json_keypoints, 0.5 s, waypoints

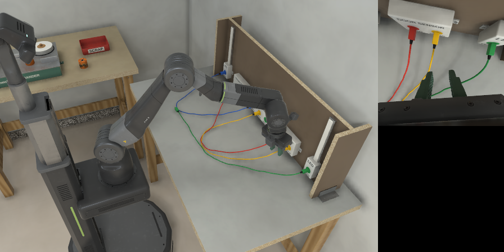R 671 -260 935, 25 7 -97, 27 -96 0, 30. Base. Camera 9 -954 1902, 28 68 -68, 93 -38 0
{"arm": {"points": [641.4, -268.2, 1051.4, 664.3, -236.4, 935.2, 677.8, -284.3, 935.4]}, "base": [0.0, 0.0, 0.000]}

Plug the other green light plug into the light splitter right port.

{"arm": {"points": [561.9, -96.8, 1063.7, 565.8, -58.1, 947.5, 600.6, -93.6, 947.5]}, "base": [0.1, 0.0, 0.000]}
